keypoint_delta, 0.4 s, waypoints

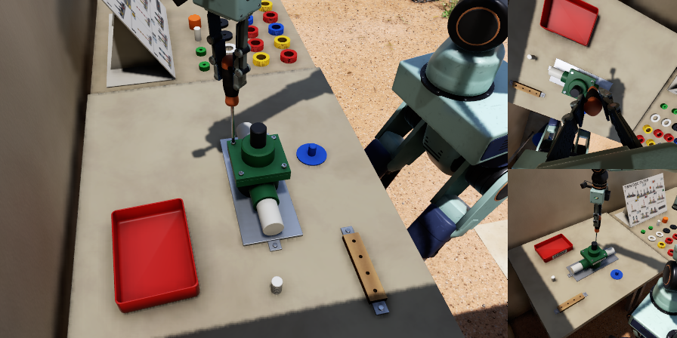R -40 448 641, 0 100 0, -78 0 63, 32. Base. Camera 717, 0 74 67, 100 -1 0

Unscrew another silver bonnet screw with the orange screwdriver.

R501503500501500541496500456 B500500500
